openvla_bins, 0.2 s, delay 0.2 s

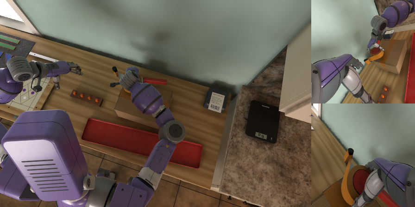R -128 -119 1114, 1 39 92, -3 -92 39, 96, tips 15 -15 122, 22 108 123, 5 103 126, -12 98 123. L -394 -109 941, 0 34 94, -77 60 -22, 96, tips 15 12 123, 21 -106 124, 4 -106 125, -12 -107 122. Base. Camera 1219, 1 -34 -94

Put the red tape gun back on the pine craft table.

128 128 128 128 128 128 239 128 128 128 128 128 128 128 128 128 128 128 128 128 128 128 128 128 128 255 128 128 128 128 128 128 128 128 128 128 128 128 128 153 128
